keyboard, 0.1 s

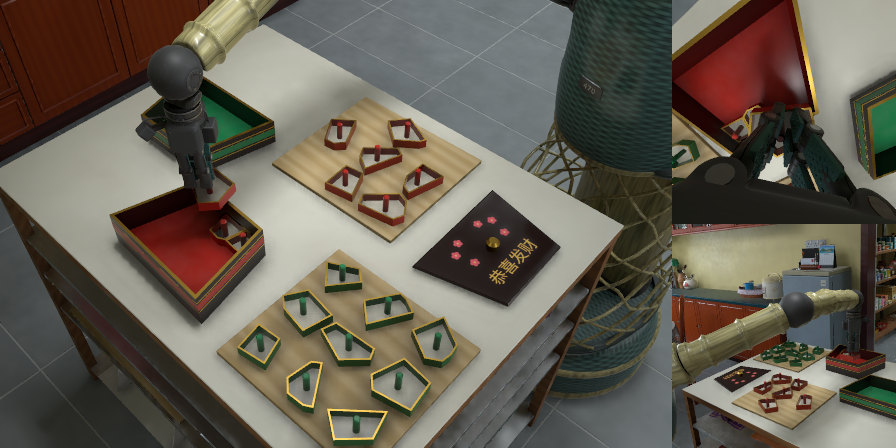R -255 910 942, 2 100 0, 4 0 100, 11. Base. Camera 1049, 0 74 67, 100 0 0

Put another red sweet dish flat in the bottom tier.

> a7 f3 s2 x11
